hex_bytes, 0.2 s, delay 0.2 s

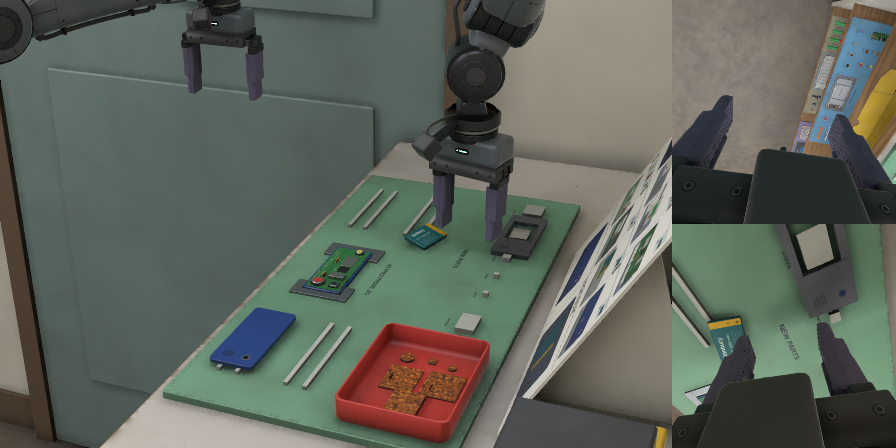R 161 609 1267, 0 100 0, 82 0 -57, 62. L -182 535 1612, 0 100 0, 93 0 -37, 94. Base. Camera 661, -1 43 90, 100 2 0

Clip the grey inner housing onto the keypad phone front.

8F18BD7FF8097FC745576800800800800800800000800800800
